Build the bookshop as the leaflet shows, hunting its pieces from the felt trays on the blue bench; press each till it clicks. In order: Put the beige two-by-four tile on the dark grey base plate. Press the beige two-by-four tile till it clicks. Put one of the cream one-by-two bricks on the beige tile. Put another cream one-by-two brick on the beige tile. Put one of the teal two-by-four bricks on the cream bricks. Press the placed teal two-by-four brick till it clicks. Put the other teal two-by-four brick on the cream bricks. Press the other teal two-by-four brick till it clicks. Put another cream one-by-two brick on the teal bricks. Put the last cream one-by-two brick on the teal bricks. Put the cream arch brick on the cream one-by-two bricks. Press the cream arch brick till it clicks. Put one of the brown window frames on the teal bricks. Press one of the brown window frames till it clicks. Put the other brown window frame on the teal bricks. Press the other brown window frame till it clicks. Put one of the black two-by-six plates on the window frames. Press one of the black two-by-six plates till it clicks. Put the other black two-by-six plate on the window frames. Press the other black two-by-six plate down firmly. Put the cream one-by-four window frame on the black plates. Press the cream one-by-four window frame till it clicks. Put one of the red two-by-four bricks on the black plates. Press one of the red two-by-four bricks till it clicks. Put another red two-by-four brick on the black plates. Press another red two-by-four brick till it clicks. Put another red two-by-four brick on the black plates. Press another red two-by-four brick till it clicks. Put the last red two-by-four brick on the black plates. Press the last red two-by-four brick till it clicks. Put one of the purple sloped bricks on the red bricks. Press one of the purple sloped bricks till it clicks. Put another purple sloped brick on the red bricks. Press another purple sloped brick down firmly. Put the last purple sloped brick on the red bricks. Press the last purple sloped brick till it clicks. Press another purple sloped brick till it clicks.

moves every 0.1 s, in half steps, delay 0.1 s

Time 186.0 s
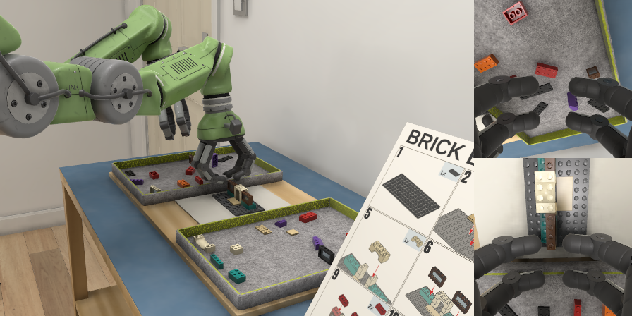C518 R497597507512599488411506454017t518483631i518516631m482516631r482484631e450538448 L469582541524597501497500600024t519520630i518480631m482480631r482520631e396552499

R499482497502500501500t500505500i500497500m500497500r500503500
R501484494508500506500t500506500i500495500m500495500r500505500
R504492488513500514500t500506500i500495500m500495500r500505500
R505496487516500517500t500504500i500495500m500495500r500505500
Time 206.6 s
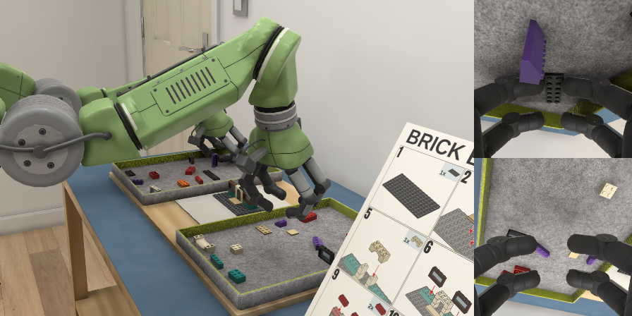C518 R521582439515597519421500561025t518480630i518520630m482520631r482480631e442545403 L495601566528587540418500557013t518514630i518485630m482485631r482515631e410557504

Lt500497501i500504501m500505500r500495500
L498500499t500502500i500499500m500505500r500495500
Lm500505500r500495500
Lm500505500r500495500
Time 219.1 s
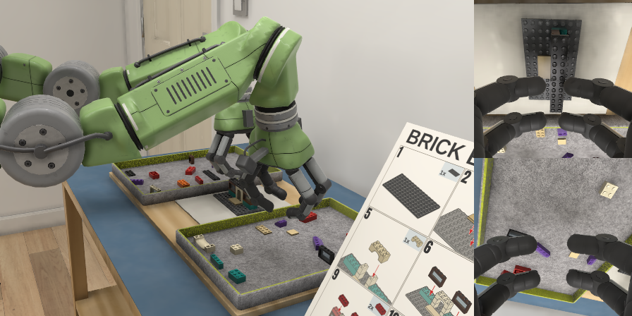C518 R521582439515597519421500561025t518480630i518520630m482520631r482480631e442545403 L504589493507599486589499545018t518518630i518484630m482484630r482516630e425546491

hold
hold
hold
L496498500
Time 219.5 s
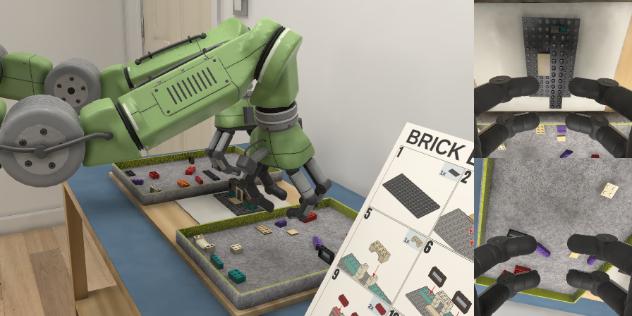C518 R522582439515597519421500561025t518480630i518520630m482520631r482480631e442545403 L505588494507599486589500545024t518520630i518481630m482480630r482520630e426545491

L493498501t500496500i500502500m500502500r500498500
L479494501502496501500t500498499i500502499
L461492502504494502500t500496498i500505498m500505498r500495498
L432490506506490505500t500501500i500500501m500500501r500500501
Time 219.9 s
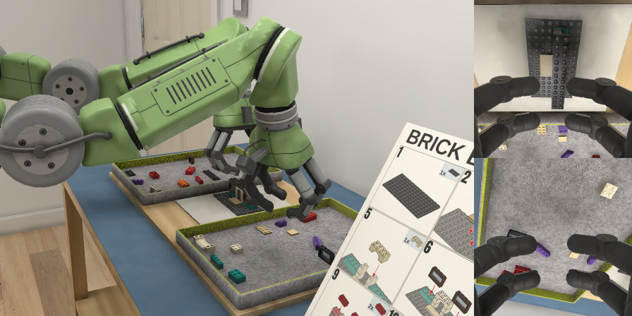C518 R521582439515597519421500561025t518480630i518520630m482520631r482480631e442545403 L503587494507599487589500546020t518518630i518482630m482481630r482519630e425545491

L407494506508488506500t500499500i500502499m500502499r500498499e433522490
L391502507510484507500t500500501i500500501m500500501r500500501e414516487
Re505506503 L384514508512484508500i500502499m500502499r500498499
L393520508509484509500t500497499i500505498m500505498r500495498
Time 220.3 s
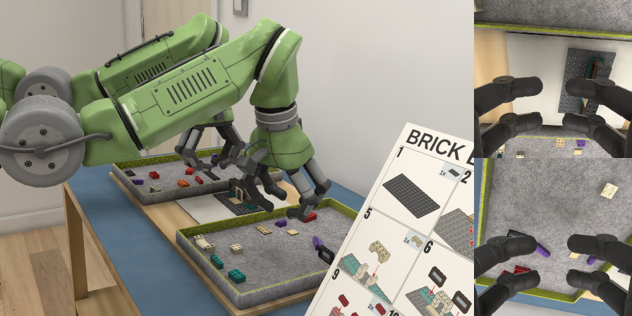C518 R521582439515597519421500561025t518480630i518520630m482520631r482480631e442545403 L486587495505600493585500553017t518517630i518484630m482483630r482517630e411549489

L404530507509486509500t500500501i500500501m500500501r500500501
L429524506506490505500
L451522504504494505500t500501501i500497502
L475512501
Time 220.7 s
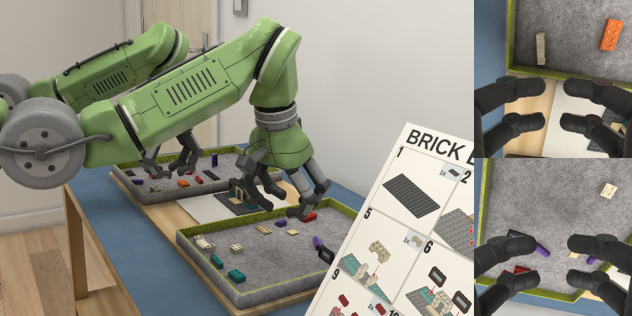C518 R521582439515597519421500561025t518480630i518520630m482520631r482480631e443546403 L467591496502600499579499561015t518516631i518485630m482485630r482515630e394552486

L491504500
hold
hold
L498518499
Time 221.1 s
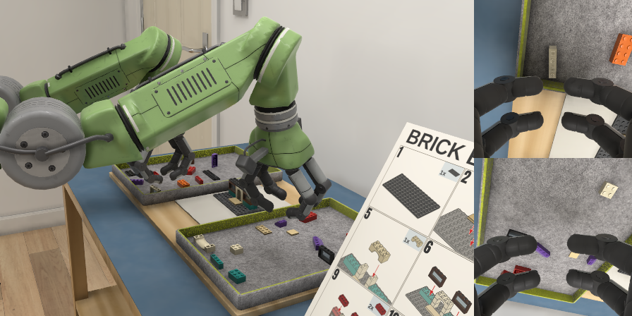C518 R521582439515597519421500561025t518480630i518520630m482520631r482480631e443546403 L464593497500600500578500562017t518516631i518484631m482484631r482516631e391553486

L498534499e498510499
L498538499e496510498
L498530499502498501500
L498518499
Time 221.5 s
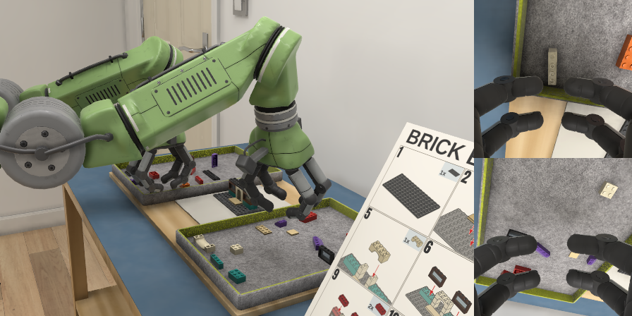C518 R521582439515597519421500561025t518480630i518520630m482520631r482480631e443546403 L464598497500600500579500562017t518516631i518484631m482484631r482516631e391555486

L498504499500500500500
hold
Lt500496500i500503500m500503500r500497500
Lt500494500i500505500m500505500r500495500
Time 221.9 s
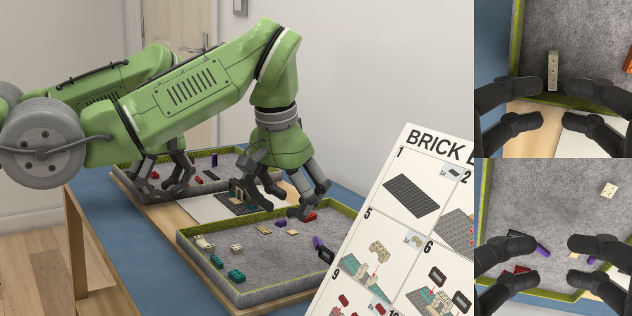C518 R521582439515597519421500561025t518480630i518520630m482520631r482480631e443546403 L464600497499600500578500562017t518516631i518484631m482484631r482516631e390555486

Lm500505500r500495500
Lt500496500i500505500m500505500r500495500
Lt500497500i500505500m500505500r500495500
Lt500497500i500505500m500505500r500495500
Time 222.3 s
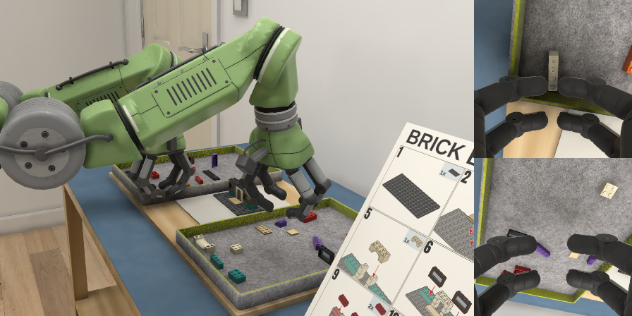C518 R521582439515597519421500561025t518480630i518520630m482520631r482480631e443546403 L464600497500600500578500562006t518510631i518488631m482489631r482511631e390556486

Lt500496500i500502500m500505500r500495500
Lt500500499i500502499m500501499r500499499
Lt500499497i500505496m500503497r500497497
Lt500498497i500506496m500504496r500496496
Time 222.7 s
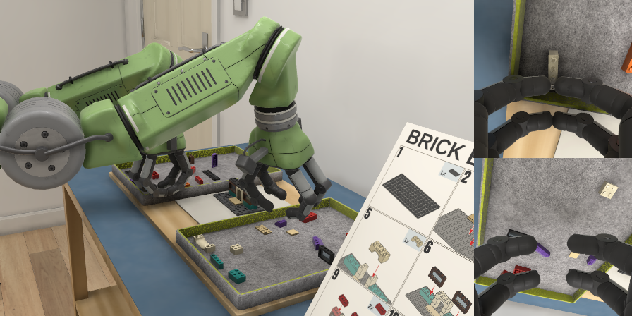C518 R521582439515597519421500561025t518480630i518520630m482520631r482480631e443546403 L464600497500600500578500562002t518508631i518490631m482493631r482507631e390555486

Lt500497498i500506497m500505497r500495497
L498494499t500496498i500507497m500505498r500495498
L498488499t500495498m500506498r500494498
L498478499i500508496m500506497r500494497
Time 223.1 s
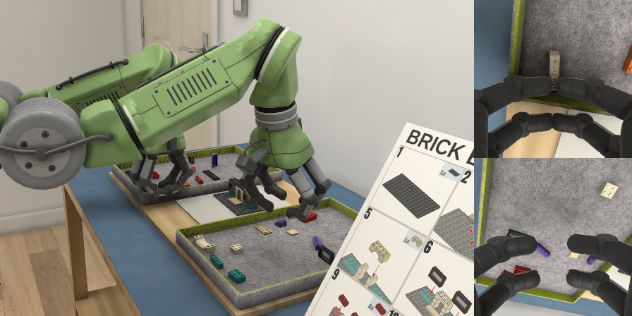C518 R521582439515597519421500561025t518480630i518520630m482520631r482480631e443546403 L464600497500600500578500562002t518510630i518491630m482494629r482506629e390555486

L497472501t500494497i500509495m500507496r500493496
L499466502
L498468499
L498480499
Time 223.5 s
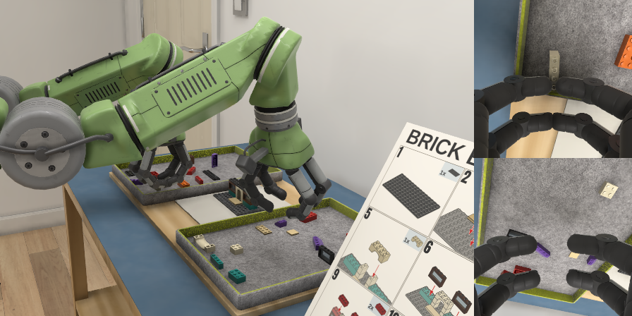C518 R521582439515597519421500561025t518480630i518520630m482520631r482480631e443546403 L464595497500600500578500562002t518509631i518491631m482494630r482506630e391553486

hold
hold
hold
L518492496500502500500
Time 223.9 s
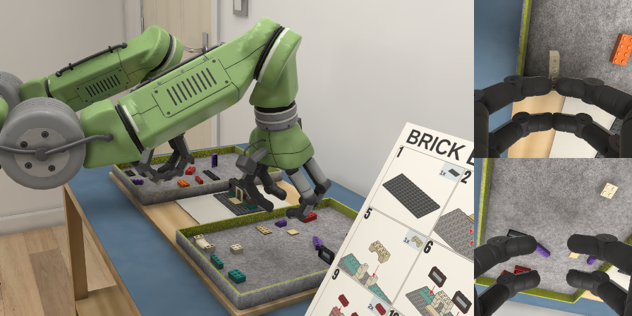C518 R521582439515597519421500561025t518480630i518520630m482520631r482480631e443546403 L464592497500600500578500562002t518509631i518491631m482494630r482506630e391551486

L538484492501506498500
L567476487502510496500
L590474483502512496500
L609478480502514496500
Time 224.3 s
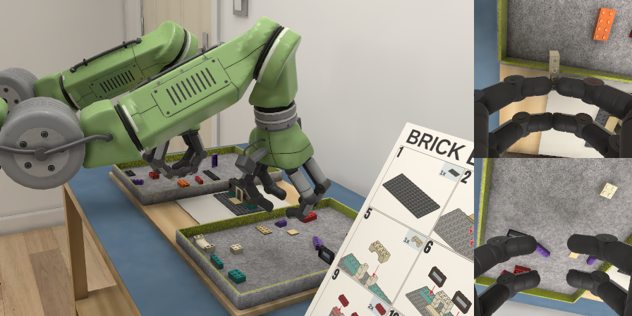C518 R521582439515597519421500561025t518480630i518520630m482520631r482480631e443546403 L474589495501600501581499558002t518509631i518491631m482494630r482506630e398549486

L615486478503516495500
L612496479503516495500
L600504480503514495500
L575508485503512495500
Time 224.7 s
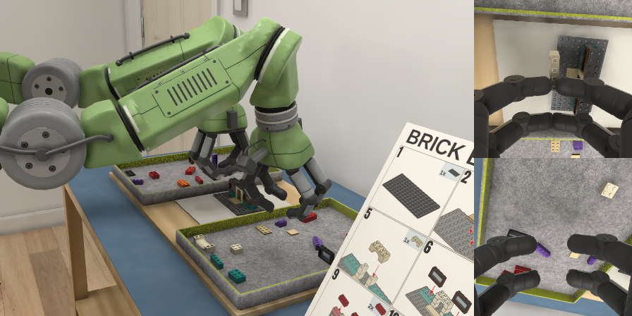C518 R522582439515597519421500561025t518480630i518520630m482520631r482480631e442546403 L497587491502600502587497550002t518509631i518491631m482494630r482506630e419544486

L549506492
L524504497500504496500
hold
hold
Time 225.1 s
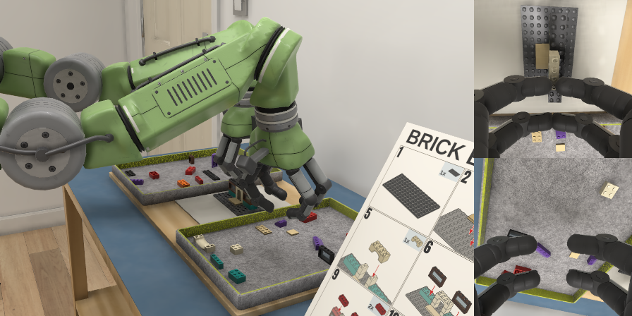C518 R522582438515597519421500561025t518480630i518520630m482520631r482480631e442546403 L507589489504600503589496545002t518509631i518491631m482494630r482506630e429542485

hold
L497508501
L497516501
L498514499
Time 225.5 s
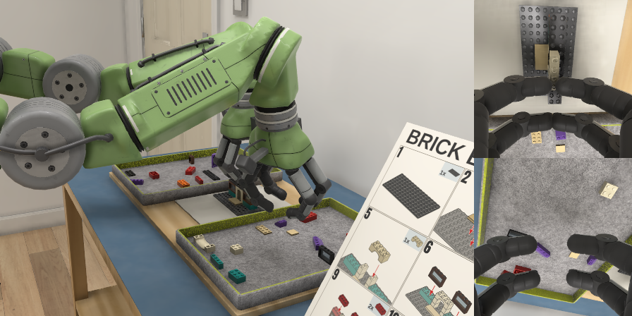C518 R521582439515597519421500561025t518480630i518520630m482520631r482480631e442546403 L507590489504600503589495545002t518509631i518491631m482494630r482506630e429542485

hold
L496502500
hold
hold
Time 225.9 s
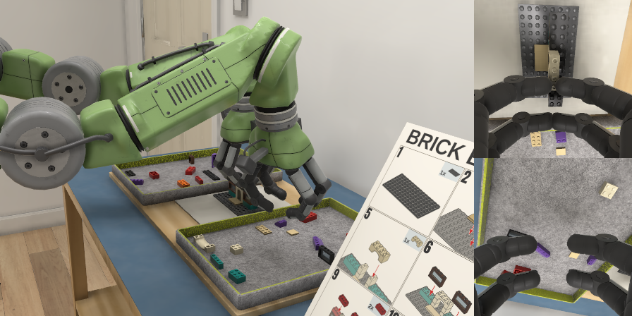C518 R521582439515597519421500561025t518480630i518520630m482520631r482480631e442546403 L507591489504600503589495545002t518509631i518491631m482494630r482506630e428543485

L496502503
L497502501
hold
hold
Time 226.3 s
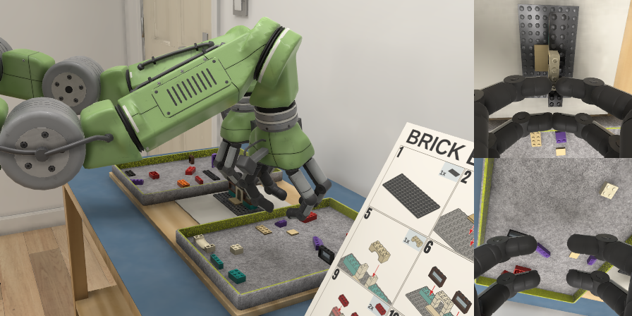C518 R521582438515597519421500561025t518480630i518520630m482520631r482480631e442546403 L507591489504600503589495545002t518509631i518491631m482494630r482506630e428543485

L497504501
L497506501
L496504500
L496500500t500496497i500507496m500505497r500495497
Lt500498499i500503499m500502499r500498499
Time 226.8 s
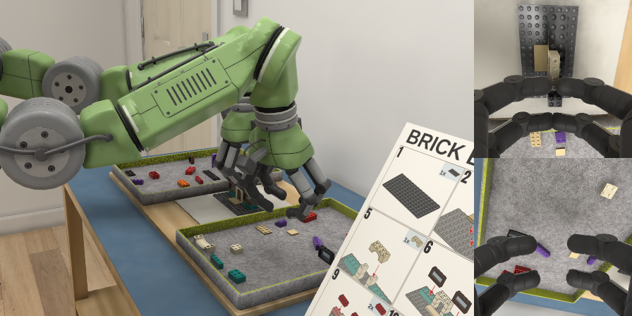C518 R521582438515597519421500561025t518480630i518520630m482520631r482480631e442546403 L507591489504600503589495545002t518509631i518491631m482494630r482506630e428543485

Lt500501500i500499500m500499500r500501500
Lt500502500
Lt500503500i500497500m500498500r500502500
Lt500503500i500496500m500498500r500502500
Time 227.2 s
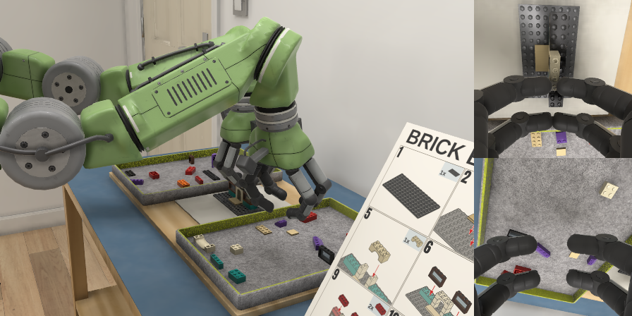C518 R521582439515597519421500561025t518480630i518520630m482520631r482480631e442546403 L507591489504600503589495545004t518511630i518491631m482493630r482507630e428543485

Lt500505500i500494500m500493500r500507500
Li500495500m500492500r500508500
Li500496500
Lm500496501r500504501
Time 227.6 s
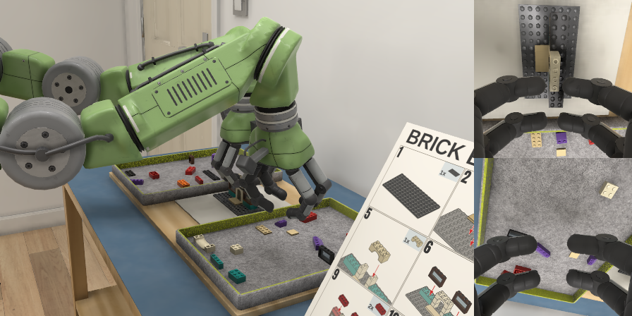C518 R521582439515597519421500561025t518480630i518520630m482520631r482480631e442546403 L507591489504600503589495545015t518516631i518485631m482486630r482514630e428543485

hold
hold
L497496501
L497490501
L497484501t500496500i500503500m500503500r500497500
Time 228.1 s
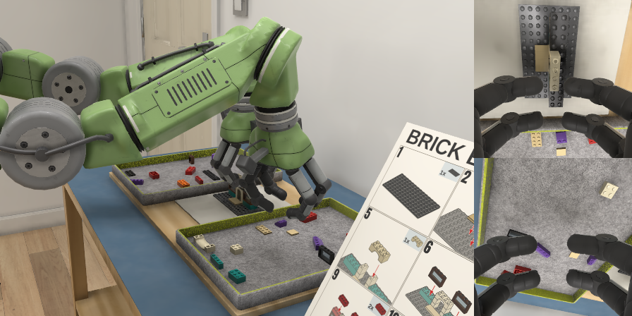C518 R521582439515597519421500561025t518480630i518520630m482520631r482480631e442546403 L507591489504600503589495545017t518516630i518484631m482484631r482516631e428543485

L494488508497500505500t500494500i500505500m500505500r500495500
L491494513494500508500i500505500m500505500r500495500
L492498512495500506500t500496500i500505500m500505500r500495500
Lt500497500i500505500m500505500r500495500
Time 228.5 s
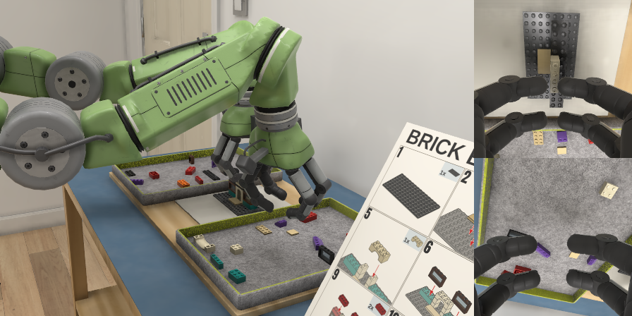C518 R521582438515597519421500561025t518480630i518520630m482520631r482480631e442546403 L506589491501600500589499545007t518511630i518488631m482488631r482512631e429541486

Lt500497500i500505500m500505500r500495500
L497500501t500497500i500505500m500505500r500495500
L497510501t500496500i500505500m500504500r500496500
L496520500t500500499i500501499m500502499r500499499
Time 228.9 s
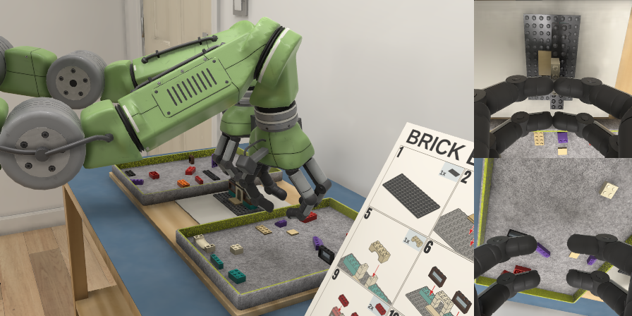C518 R521582438515597519421500561025t518480630i518520630m482520631r482480631e442546403 L506589491500600500589500545000t518507631i518493631m482493631r482507631e430541487

L493526501t500498498i500505497m500505497r500495497
L491534500t500497498i500507495m500507495r500493495
L493532501i500508497m500508495r500492495
L493524501t500497501m500508495r500492495
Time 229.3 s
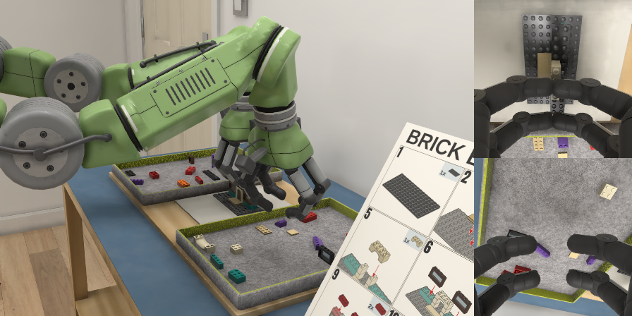C518 R521582438515597520421500561025t518480630i518520630m482520631r482480631e442546403 L506591491501600501589498545000t518506626i518493628m482494630r482506630e429542486

L496506500i500509497m500509495r500491495
L499488502i500508498m500508495
L499476502t500501502i500503499m500503497r500497497
L499466502t500509502i500493500m500493499r500507499
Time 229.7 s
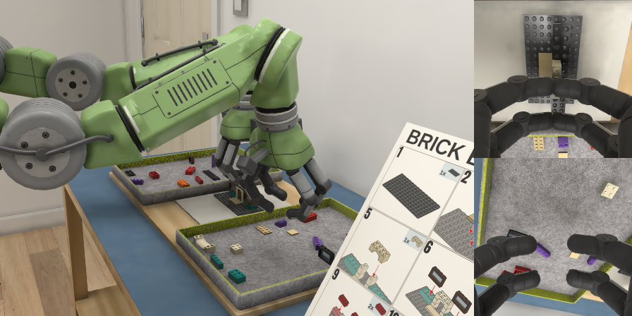C518 R522583439515597519421500561025t518480630i518520630m482520631r482480631e443546403 L506590491500600500589500545000t518506629i518494630m482494630r482506630e430541486

L496468498500500500500t500513502i500486501m500487501r500513501
L496472498t500512501m500487501r500513501
L496484498
L497490501
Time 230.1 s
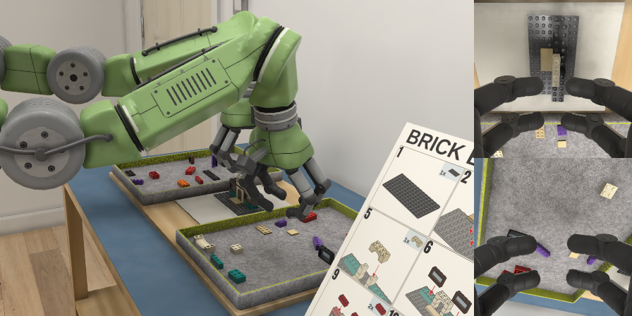C518 R521582438515597519421500561025t518480630i518520630m482520631r482480631e442546403 L506584491500600500589500545020t518519631i518483631m482483631r482517631e430538486

Lr500502500
hold
hold
hold
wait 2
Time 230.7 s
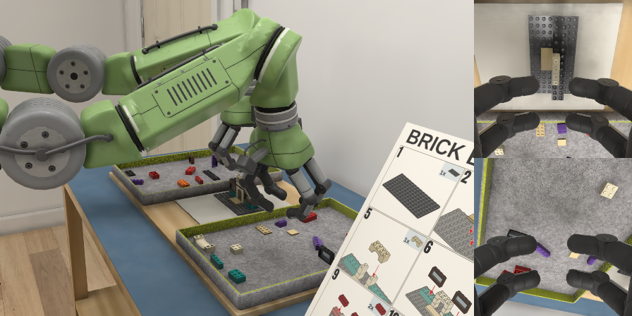C518 R521582439515597519421500561025t518480630i518520630m482520631r482480631e442546403 L506584491500600500589500545024t518520630i518480631m482480631r482520631e430538487

L492498512500486500500
L485498524500468500500
L475498539500448500500
L468498549500434500500
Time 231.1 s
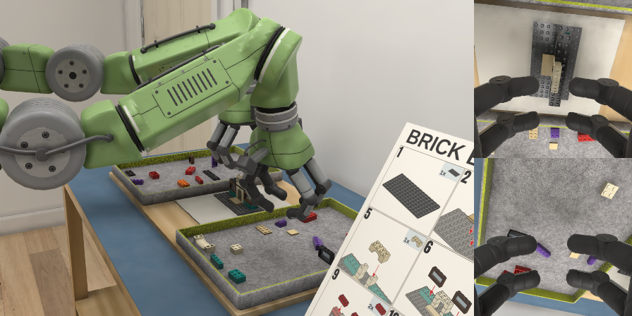C518 R522582438515597519421500561025t518480630i518520630m482520631r482480631e442546403 L504584494500600500582500558024t518520630i518480631m482480631r482520631e429537487

L464500556500426500500
L464502558500422500500
L463504560500420500500
L464506560500420500500
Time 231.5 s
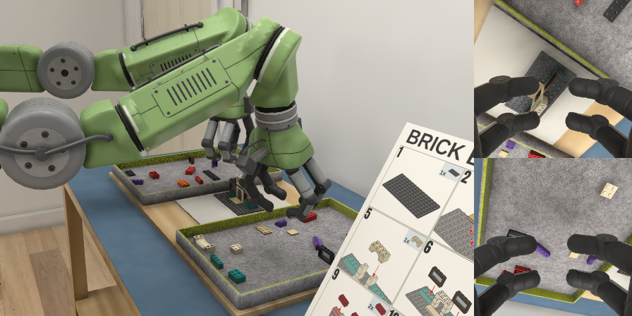C518 R521582439515597519421500561025t518480630i518520630m482520631r482480631e442546403 L497584505500600500541500591024t518520630i518480631m482480631r482520631e423537491

L464506560500420500500
L464508558500422500500
L464510558500422500500e477504518
L464514558500420500500e481508519
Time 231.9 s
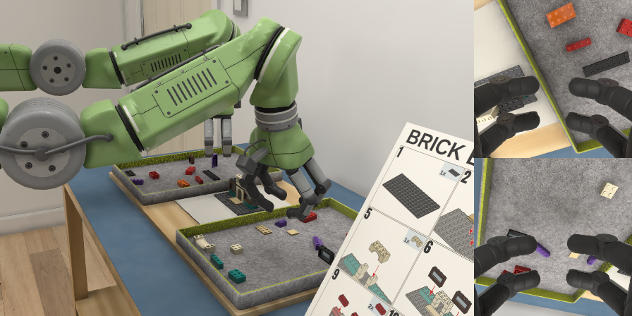C518 R521582439515597519421500561025t518480630i518520630m482520631r482480631e442546403 L490586517501600500487500599024t518520630i518480631m482480631r482520631e418537496

L464516560502420501500
L465518559502420501500
L464520558500422500500
L464520558500422500500
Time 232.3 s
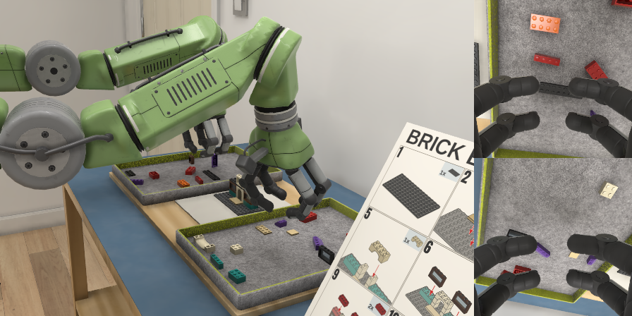C518 R521582439515597519421500561025t518480630i518520630m482520631r482480631e442546403 L484590530500600500435500576024t518520630i518480631m482480631r482520631e413538499

L464520556500424500500
L469520552500430500500
L475516539500444500500
L482512527500462500500
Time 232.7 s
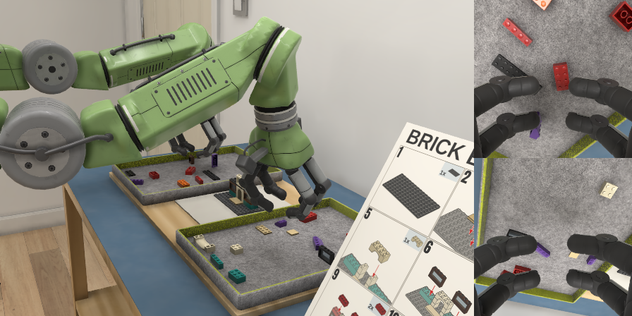C518 R521582439515597519421500561025t518480630i518520630m482520631r482480631e442546403 L477594541500600500406500534024t518520630i518480631m482480631r482520631e410538503

L491506513502480501500
L495502504
hold
hold
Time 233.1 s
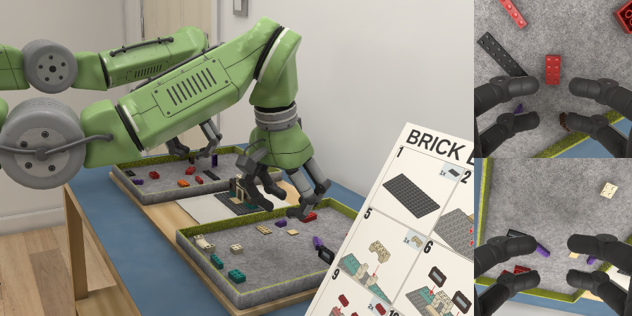C518 R521582439515597519421500561025t518480630i518520630m482520631r482480631e442546403 L476595543500600500402500521024t518520630i518480631m482480631r482520631e409538504

hold
L498516499
L498534499
L497538501
L499528502499500497500
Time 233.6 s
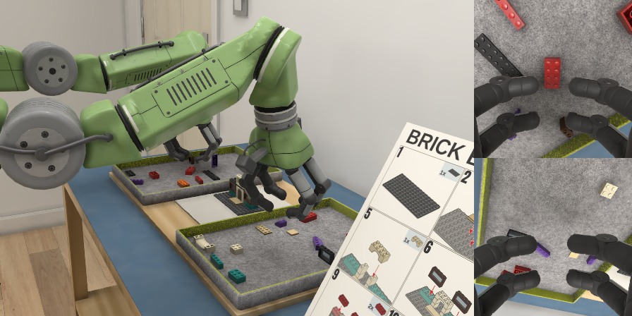C518 R521582439515597519421500561025t518480630i518520630m482520631r482480631e442546403 L476599543499600500402499522024t518520630i518480631m482480631r482520631e409539504

L498516499
hold
hold
Lt500496500i500503500m500503500r500497500
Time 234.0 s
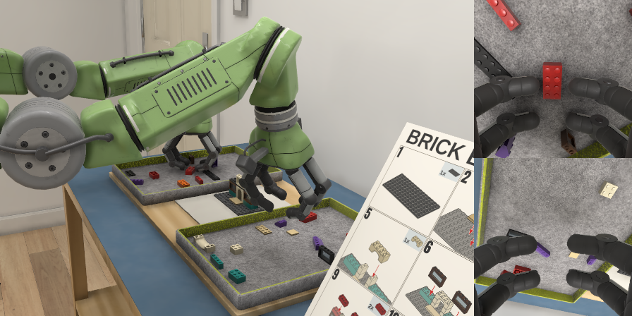C518 R521582439515597519421500561025t518480630i518520630m482520631r482480631e442546403 L475603544500600500402500522024t518520630i518480631m482480631r482520631e409541504

Lt500494500i500505500m500505500r500495500
Li500505500
Lt500496500i500505500m500505500r500495500
Li500505500m500505500r500495500
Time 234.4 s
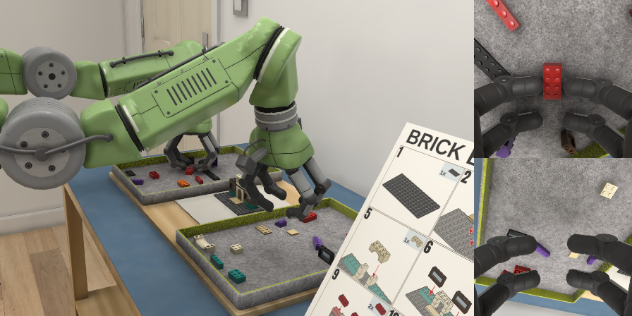C518 R521582439515597519421500561025t518480630i518520630m482520631r482480631e442546403 L476603543500600500402501522015t518515630i518484631m482484631r482516631e409541504

Lt500498500i500505500m500505500r500495500
Lt500502500i500500499m500505500r500495500
Li500500499m500505500r500495500
Lm500505500r500495500
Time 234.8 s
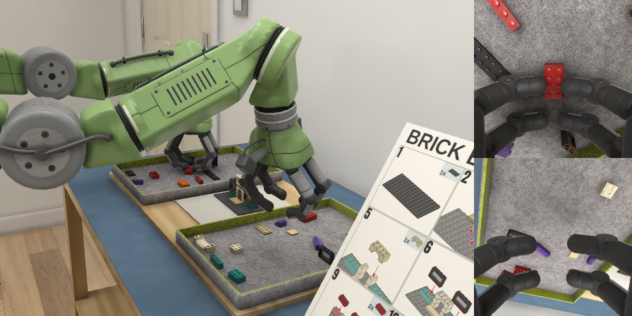C518 R521582439515597519421500561025t518480630i518520630m482520631r482480631e442546403 L476603543501600500402501522011t518514631i518487632m482489631r482511631e409541504

Lt500501500m500505500r500495500
Lt500497500i500503499m500502499r500498499
Lt500494498i500506497m500504497r500496497
Lt500494500i500505500m500503499r500497499
Lt500498499i500502499m500503499r500497499
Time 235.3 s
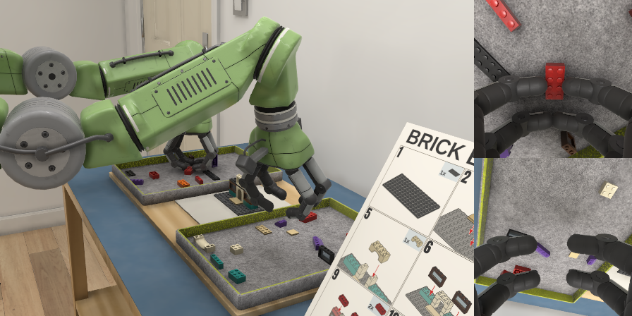C518 R521582439515597519421500561025t518480630i518520630m482520631r482480631e442546403 L475603543500600500402501522011t518514631i518487630m482494631r482507631e409541504

Lt500497498i500505497m500506497r500494497
hold
L500500500t500496498i500506497m500507497r500493497
L500494500
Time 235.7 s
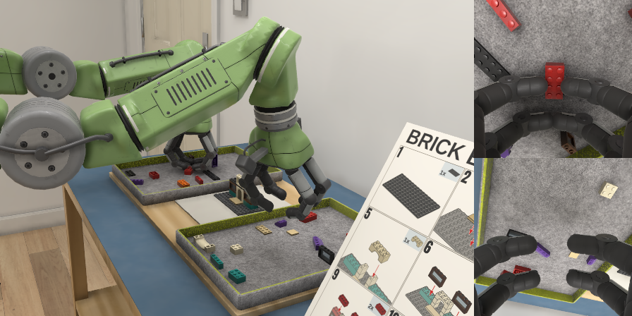C518 R521582439515597519421500561025t518480630i518520630m482520631r482480631e442546403 L475603543500600500402501522010t518514630i518488630m482494630r482506630e409541504

L498488499
L498478499t500495498i500507497m500507496r500493496
L498470499t500494497i500508496m500509495r500491495
L498466499i500509496
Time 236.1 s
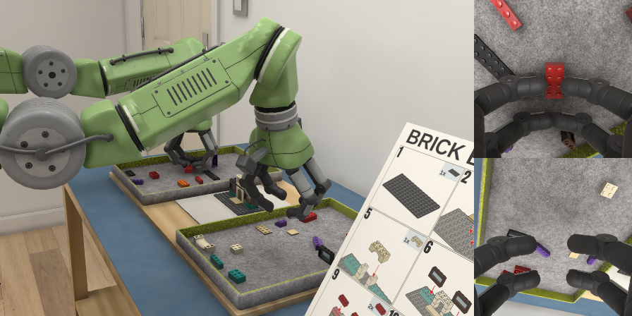C518 R521582439515597519421500561025t518480630i518520630m482520631r482480631e442546403 L476601543501600500402501522010t518513631i518487631m482494631r482506631e409540504

L498468499t500493496i500510495m500510494r500490494
L498480499
hold
hold
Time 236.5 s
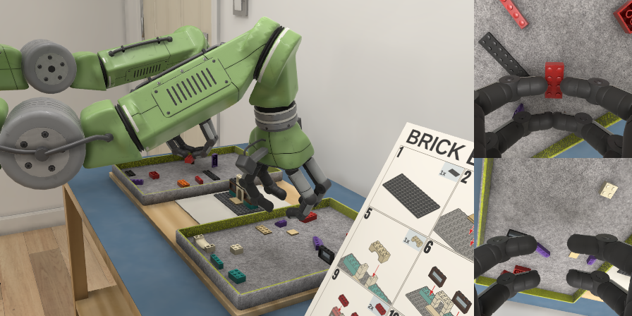C518 R521582439515597519421500561025t518480630i518520630m482520631r482480631e442546403 L476595543501600500402501522010t518513631i518487631m482495631r482506631e409537504

L508490484500492500500
L520482465500480500500
L537474440500468500500
L549474422500458500500
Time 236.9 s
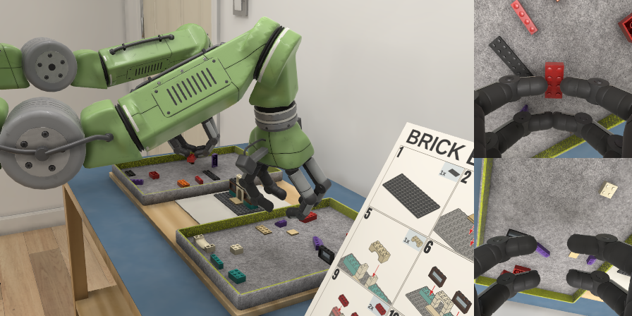C518 R521582439515597519421500561025t518480630i518520630m482520631r482480631e442546403 L478593540500600500401501516010t518513631i518487631m482495631r482506631e410536503

L559478407498450499500
L563486400498446499500e537480472
L561494403498446499500e539494473
L556504414499452497500
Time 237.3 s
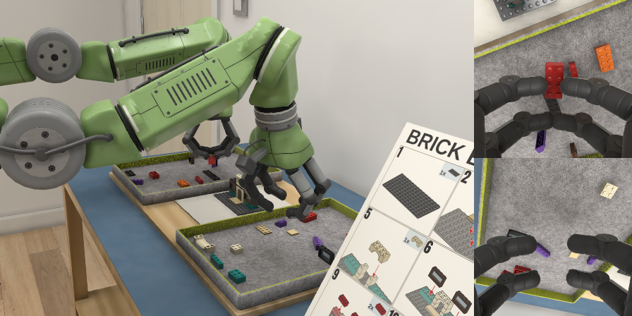C518 R521582439515597519421500561025t518480630i518520630m482520631r482480631e442546403 L489589523500600500402500483010t518513631i518487631m482495631r482506631e416531498

L541508433497462496500
L527506456497474496500
L511506479
L501500494500496500500
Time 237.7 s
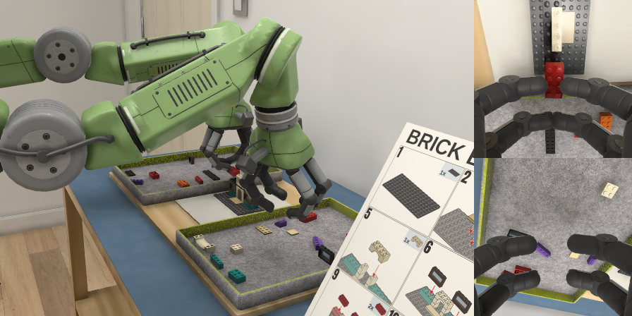C518 R522582439515597519421500561025t518480630i518520630m482520631r482480631e443547403 L499591508501600499410501456010t518513631i518487631m482495631r482506631e422530493

hold
hold
L499510497
L500516496497500501500
